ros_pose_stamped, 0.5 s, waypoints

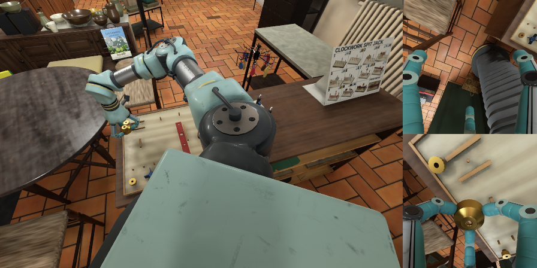R 522 -396 71, 1 0 -100, -91 42 -1, 44, tips 0 -31 135, 26 15 132, -25 14 132. L 488 56 375, 0 0 -100, 0 -100 0, 142, tips 0 82 147, 71 -41 147, -71 -41 147. Base. Head -71 53. Camera 51 -72 658, 19 -57 -80, -95 -33 0
right_pose: {position: {x: 0.5225, y: -0.3961, z: 0.0711}, orientation: {x: -0.540, y: 0.841, z: -0.003, w: 0.002}}
right_gripper: {position: 0.0435}
right_thumb: {thumb_x: 0.0000, thumb_y: -0.0313, thumb_z: 0.1349}
right_index: {index_x: 0.0257, index_y: 0.0146, index_z: 0.1324}
right_middle: {middle_x: -0.0248, middle_y: 0.0139, middle_z: 0.1319}
left_pose: {position: {x: 0.4876, y: 0.0564, z: 0.3748}, orientation: {x: -1.000, y: 0.000, z: 0.001, w: 0.001}}
left_gripper: {position: 0.1421}
left_thumb: {thumb_x: 0.0000, thumb_y: 0.0820, thumb_z: 0.1466}
left_index: {index_x: 0.0711, index_y: -0.0410, index_z: 0.1465}
left_middle: {middle_x: -0.0711, middle_y: -0.0411, middle_z: 0.1465}
base: {forward: 0.0000, left: 0.0000, turn_left: 0.000}
head: {pan: -1.239, tilt: 0.925}

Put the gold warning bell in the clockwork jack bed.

right_pose: {position: {x: 0.3684, y: -0.5228, z: 0.1224}, orientation: {x: -0.540, y: 0.841, z: -0.002, w: 0.001}}
right_gripper: {position: 0.0289}
right_thumb: {thumb_x: 0.0000, thumb_y: -0.0258, thumb_z: 0.1328}
right_index: {index_x: 0.0178, index_y: 0.0105, index_z: 0.1292}
right_middle: {middle_x: -0.0160, middle_y: 0.0098, middle_z: 0.1276}
left_pose: {position: {x: 0.4875, y: 0.0560, z: 0.3748}, orientation: {x: -1.000, y: -0.001, z: 0.000, w: 0.000}}
